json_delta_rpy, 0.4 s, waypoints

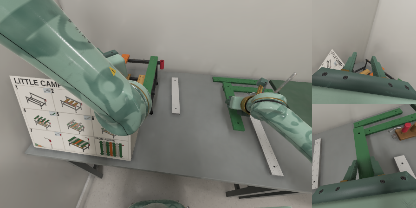R 517 -372 92, 69 -14 -71, -21 -98 -1, 39. L 459 163 376, 81 59 1, 59 -81 1, 43. Base. Camera 160 -4 540, 63 -3 -78, -4 -100 0

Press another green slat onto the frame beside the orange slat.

{"right": {"position": {"x": 0.3, "y": 0.6, "z": 0.1}, "rotation": {"roll": -0.1, "pitch": -0.1, "yaw": 0.1}, "grip": 0.26}, "left": {"position": {"x": 0.7, "y": 0.6, "z": 0.0}, "rotation": {"roll": -0.1, "pitch": 0.0, "yaw": 0.0}}, "base": {"forward": 41.5, "left": 14.9, "turn_left": 12.7}}
